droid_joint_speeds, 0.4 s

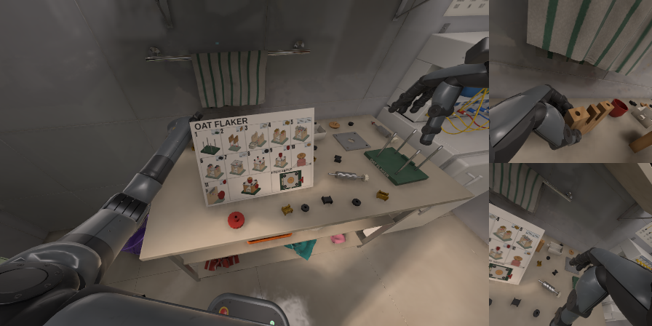R joints -21 112 47 125 96 -70 47, 500 -296 354, 0 0 -100, 100 0 0, 96, tips 17 -13 122, 29 106 123, 6 107 125, -18 107 121. L joints 36 30 -12 70 66 -48 38, 757 200 73, 14 -82 -55, -97 -24 10, 23, tips 17 -26 124, 25 -64 125, 6 -66 125, -13 -40 67. Torso joints 606. Base. Camera 129 12 561, 68 11 -73, 16 -99 0

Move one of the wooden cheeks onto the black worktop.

[0.00, 0.00, 0.00, 0.00, 0.00, 0.00, 0.00, 0.00, 0.000, 0.000, 0.000, 0.000, 0.000, 0.000, 0.000, 0.000, 0.000, 0.000, 0.000, 0.000, 0.00, 0.00, 0.00, 0.00, 0.00, 0.00, 0.00, 0.94, 0.001, -0.022, -0.007, 0.000, 0.013, -0.003, 0.000, 0.012, -0.004, 0.000, 0.000, 0.000, 0.000, 0.000, 0.000, 0.000]
